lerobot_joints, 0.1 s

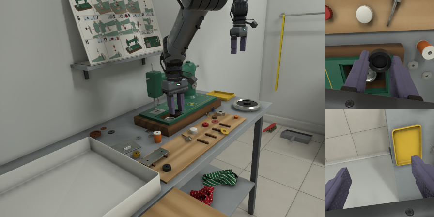R joints 61 84 -123 129 -35 -37 116, 159 -365 255, 0 0 -100, 0 100 0, 94. L joints -36 26 -24 106 -11 -63 32, 131 212 107, 0 0 -100, 22 98 0, 34. Torso joints 692. Base. Camera -430 854 449, 66 -66 -36, -73 -68 -7
{"right_j1.pos": 60.8, "right_j2.pos": 84.2, "right_j3.pos": -123.3, "right_j4.pos": 129.2, "right_j5.pos": -35.3, "right_j6.pos": -36.5, "right_j7.pos": 116.4, "right_grip.pos": 100, "left_j1.pos": -36.3, "left_j2.pos": 26.2, "left_j3.pos": -23.9, "left_j4.pos": 106.3, "left_j5.pos": -11.0, "left_j6.pos": -62.6, "left_j7.pos": 31.7, "left_grip.pos": 36, "t1.pos": 691.7, "forward.pos": 0.0, "left.pos": 0.0, "turn_left.pos": 0.0}

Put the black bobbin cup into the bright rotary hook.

{"right_j1.pos": 60.8, "right_j2.pos": 84.2, "right_j3.pos": -123.3, "right_j4.pos": 129.2, "right_j5.pos": -35.3, "right_j6.pos": -36.5, "right_j7.pos": 116.4, "right_grip.pos": 100, "left_j1.pos": -31.7, "left_j2.pos": 19.5, "left_j3.pos": -21.7, "left_j4.pos": 104.6, "left_j5.pos": -11.1, "left_j6.pos": -68.0, "left_j7.pos": 34.7, "left_grip.pos": 30, "t1.pos": 691.7, "forward.pos": -0.1, "left.pos": 0.1, "turn_left.pos": 0.0}
